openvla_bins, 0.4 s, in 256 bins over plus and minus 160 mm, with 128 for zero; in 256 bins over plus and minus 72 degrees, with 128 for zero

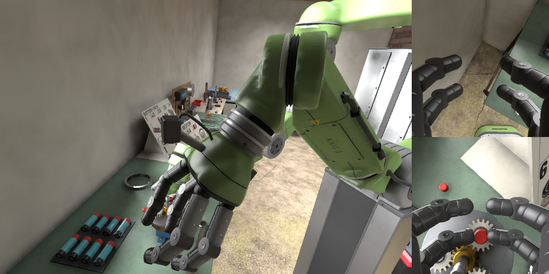R -130 202 747, -32 57 76, 89 -10 45, 11, tips 18 -14 131, 18 13 130, -18 14 131, -18 -14 130. L -52 126 269, -60 79 11, -32 -37 87, 39, tips 19 28 146, 18 -28 147, -18 -28 147, -18 28 146. Base. Camera 564, 8 -93 -36

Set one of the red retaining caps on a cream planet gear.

127 134 130 128 128 128 23 128 128 128 128 128 128 128 128 128 128 128 128 128 128 128 128 128 128 80 128 128 128 128 128 128 128 128 128 128 128 128 128 128 128
